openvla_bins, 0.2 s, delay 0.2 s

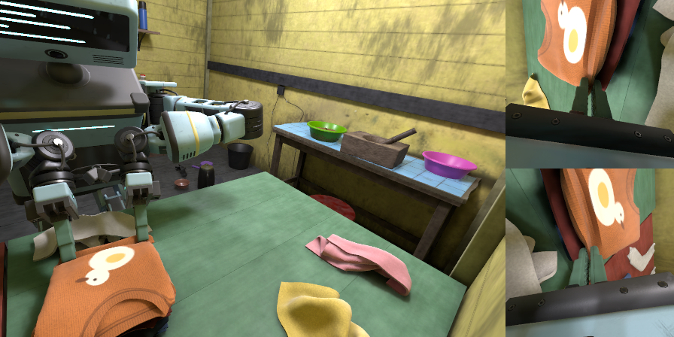R -335 158 447, 36 91 -21, 44 -36 -82, 5. L -231 140 513, 23 93 -28, -45 36 81, 7. Base. Camera 1203, 12 -91 -41

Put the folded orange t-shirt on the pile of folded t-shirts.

127 124 129 127 128 128 35 127 125 129 128 128 128 28 128 128 128
